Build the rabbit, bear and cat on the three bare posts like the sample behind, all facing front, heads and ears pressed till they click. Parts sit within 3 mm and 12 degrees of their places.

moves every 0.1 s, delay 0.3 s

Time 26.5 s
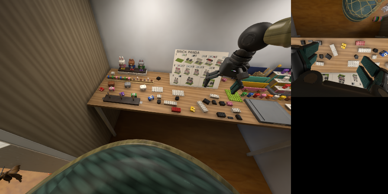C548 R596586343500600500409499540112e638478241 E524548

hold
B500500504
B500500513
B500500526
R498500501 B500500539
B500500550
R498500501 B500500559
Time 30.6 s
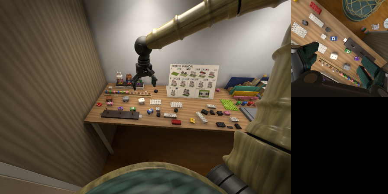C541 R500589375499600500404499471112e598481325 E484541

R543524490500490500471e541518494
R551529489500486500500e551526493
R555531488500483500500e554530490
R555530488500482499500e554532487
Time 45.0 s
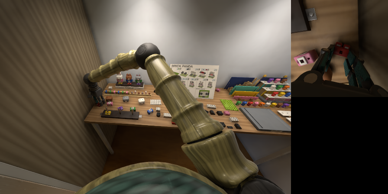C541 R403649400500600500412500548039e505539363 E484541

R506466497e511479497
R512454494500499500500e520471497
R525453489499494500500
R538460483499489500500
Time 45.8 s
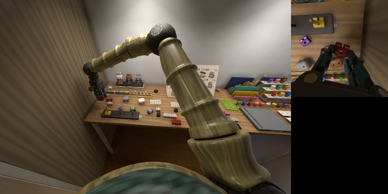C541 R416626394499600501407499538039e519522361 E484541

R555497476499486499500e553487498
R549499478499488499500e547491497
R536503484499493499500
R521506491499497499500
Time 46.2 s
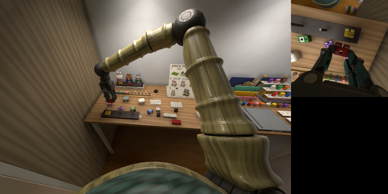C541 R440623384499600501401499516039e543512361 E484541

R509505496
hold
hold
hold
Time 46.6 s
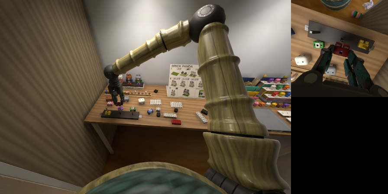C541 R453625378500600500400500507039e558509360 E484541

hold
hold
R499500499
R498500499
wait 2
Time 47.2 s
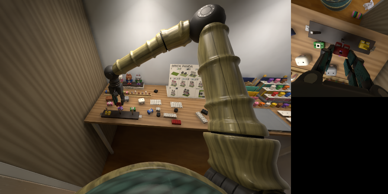C541 R454625378500600500400500507039e558509360 E484541

hold
R500501493
R499504486500500501500
R499508486
R500512491e498504502
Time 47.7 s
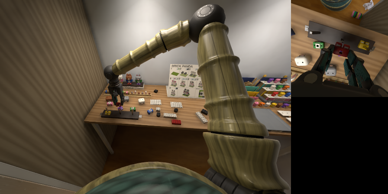C541 R453625378500600500400500507039e557509359 E484541

R500512496e498506504
R500509499e498504503
Re499501501
R500502500
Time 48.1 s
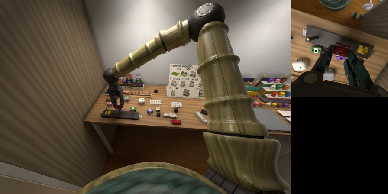C541 R453628373499600500400499507039e556509359 E484541

hold
hold
R500507500
R500517500
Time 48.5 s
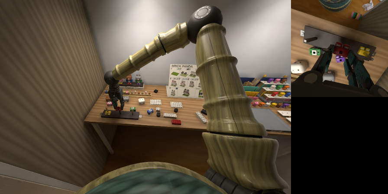C541 R453631373499600500400499507039e556510360 E484541

R499527500e491513507
R499532500e490516509
R500526500e492513507
R500516500501501500517e495507504
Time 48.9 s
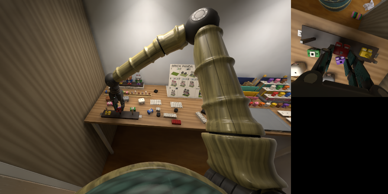C541 R453636373500600500400500507039e554511361 E484541

R500506500e498503501
R500502499500500500500e500501500
hold
R499498500
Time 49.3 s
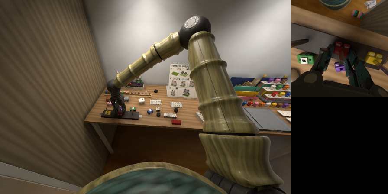C541 R453645373500600500400500508053e551517364 E484541

R499492500
R500483500
R500467500e512484492
R499457502500498500493e515484491
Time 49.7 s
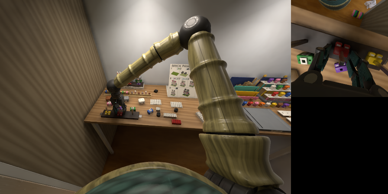C541 R453645373500600500400500507056e551517364 E484541

R495473514500489500500e509499500
R490497528500477500500e500519511
R487518535499468499500e493533518
R487526534499466499500e490537518
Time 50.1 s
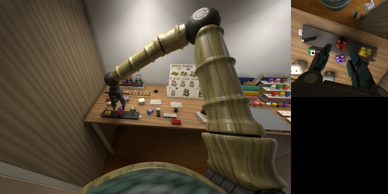C541 R452630374499600501400499504053e555511361 E484541

R491523523500475500500e491529513
R495517511501487500500e495517507
R498510504501495500500
hold
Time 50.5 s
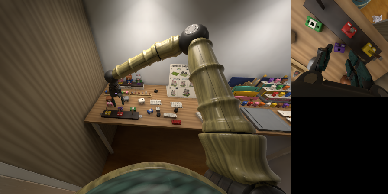C541 R448636386500600499406500465049e553523367 E484541

R499500500
hold
R500501499
R500510500
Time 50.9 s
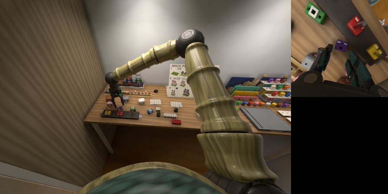C541 R447641390500600500411500454049e552528369 E484541

R501519500500501500500
R501520500
R500514500500500500478e498508503
R500507500e500507503
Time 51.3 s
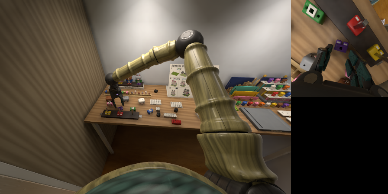C541 R446643390500600500411500454049e551528369 E484541

hold
hold
R499500499
hold
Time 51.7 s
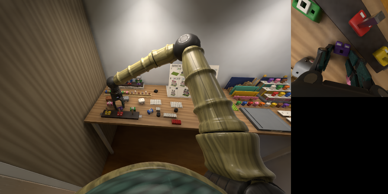C541 R447649390500600500411500455049e550532370 E484541

hold
hold
R500498500
R500491500
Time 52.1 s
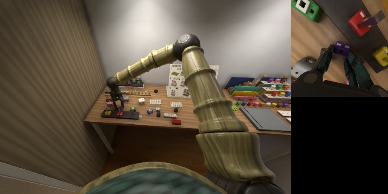C541 R447649389500600500411500455039e550532370 E484541

R502481499501501500500
R508465496501505500500e515477491
R517453493500511500500e526471488
R533456486499519500500e537467484
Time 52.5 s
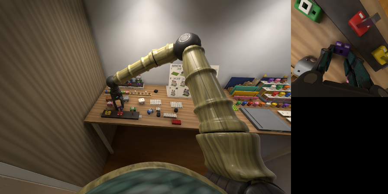C541 R447647389500600500411500455039e550531370 E484541

R546467481499526500500e544466480
R552477479500528500500e547470478
R550484480499526500500e544476479
R538493484499517499500e532485485
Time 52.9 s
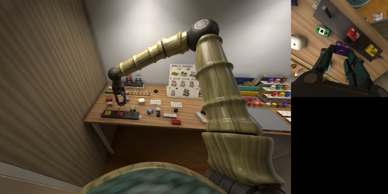C541 R457630385500600500403500475039e560519365 E484541

R523500490499508499500e519494492
R511503496e508499497
Re502500500
hold
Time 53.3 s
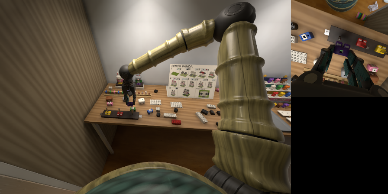C541 R476624378499600500400499506039e578508356 E484541

hold
R499502492
R499505485
R500508485
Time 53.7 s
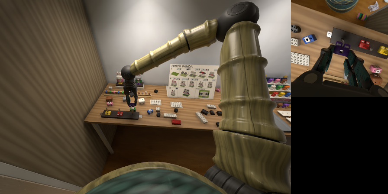C541 R478625377500600500400500507039e581508356 E484541

R499511490e498504503
R499512496
R500509499
R500504499
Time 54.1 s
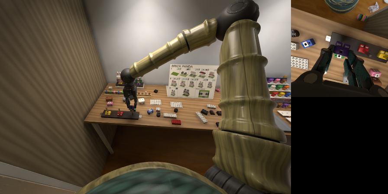C541 R477627373500600500400500507039e580507355 E484541

hold
hold
hold
R499508500
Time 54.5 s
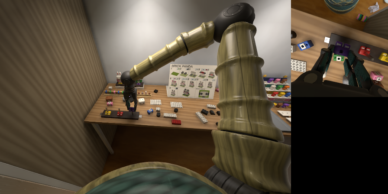C541 R477630372500600500400500507039e579509357 E484541

R500517500
R500527500e493512509
R500532500501500501500e492515510
R500526500e492512508
R500515500500500500517
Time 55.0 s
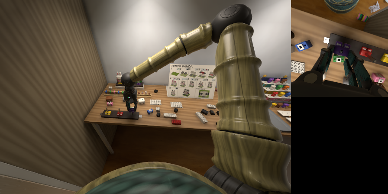C541 R477634372500600500400500507039e577510358 E484541

R500510500
hold
R500504500499500499500
R501501499
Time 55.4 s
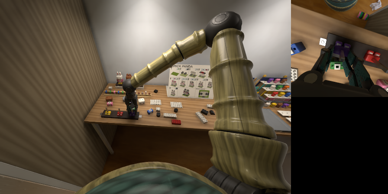C541 R477643372498600501400498507043e574514361 E484541

R501492499
R500480500
R499461500e514485489
R495449502500500500508e514482486
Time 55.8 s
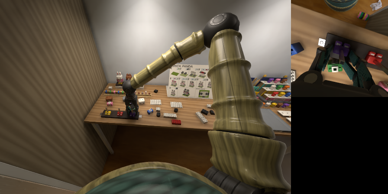C541 R477645372499600501400499507052e574515361 E484541

R477460511500499500500e492489495
R455480521500497499500e465501507
R442499527499495499500e448513515
R440510528500495500500e444520517
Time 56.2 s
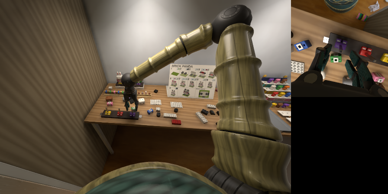C541 R477630372499600500400499507055e578509357 E484541

R441514528501495500500e444524516
R441515528501494500500e444526513
R442517527500494500500e446529511
R447517524500495501500e451528508
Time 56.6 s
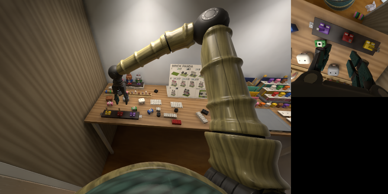C541 R455627382500600500400500501062e560513361 E484541

R462515517501497501500e464521504
R477512510e478515502
R490507504
R497503502
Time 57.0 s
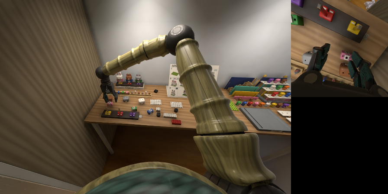C541 R431634393501600499400501493064e536525366 E484541

hold
hold
hold
R501500500
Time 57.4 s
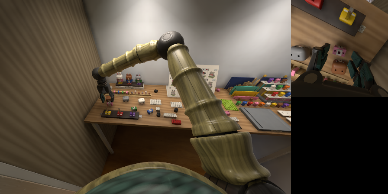C541 R424637396500600500400500492064e530529367 E484541

hold
R501499500
R501499500
hold
hold
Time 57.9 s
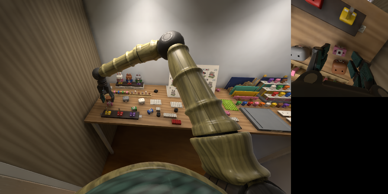C541 R425637396500600500400500492064e530529367 E484541

hold
R500506500
R500513500
R500520500500499500500
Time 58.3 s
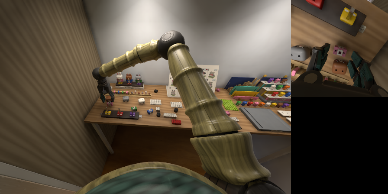C541 R425637396500600500400500492064e531529367 E484541

R500523500e497512504
R500518499e498511504
R499510499e499506502
R499504499
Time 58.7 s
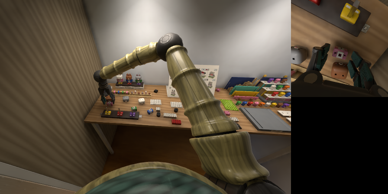C541 R425643396500600500400500491064e530531367 E484541

hold
R500500500
R500500500500500500467
hold
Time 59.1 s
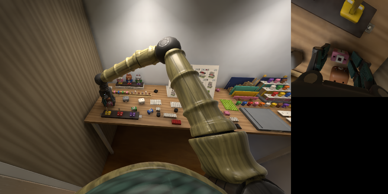C541 R425647396500600500400500491064e529534369 E484541

hold
hold
hold
hold
R500496500
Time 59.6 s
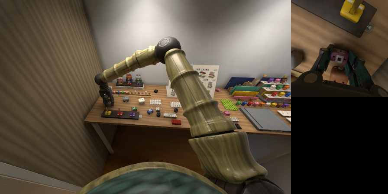C541 R425647396500600500400500491043e529534369 E484541

R500490500
R501478498500501500500
R501464495e508480494
R502456486500504500500e512473491
R505458473500507500500e512468488
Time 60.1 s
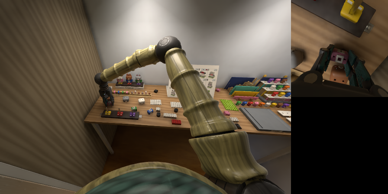C541 R425646396500600500400500491043e529533368 E484541

R507465464500509500500e512466486
R507474459500509499500e510470486
R506485465499507499500e506478489
R505496477e503489494
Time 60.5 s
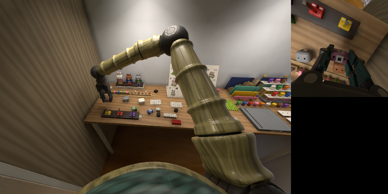C541 R426629390500600500400500497043e533522364 E484541

R503501488499501500500
R501503495
hold
hold
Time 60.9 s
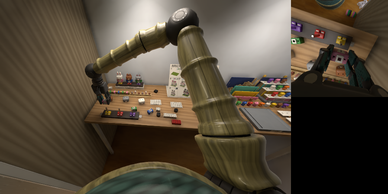C541 R429621377500600501400500506043e536512360 E484541

hold
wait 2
R499499500
hold
R499500499
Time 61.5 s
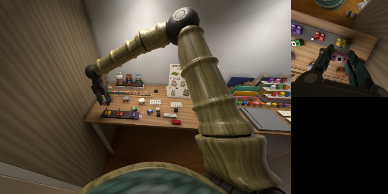C541 R429622375500600500400500507043e537511359 E484541

hold
hold
R500503495
R500508491
R499511491
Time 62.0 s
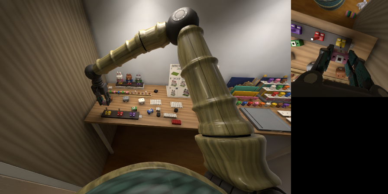C541 R429622375500600500400500507043e536511359 E484541

R499511493
R500510496
R500507499e500506503
R500504500
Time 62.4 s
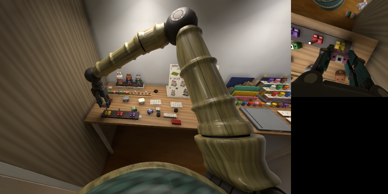C541 R429625372500600500400500507043e535511359 E484541

hold
hold
hold
R500506500
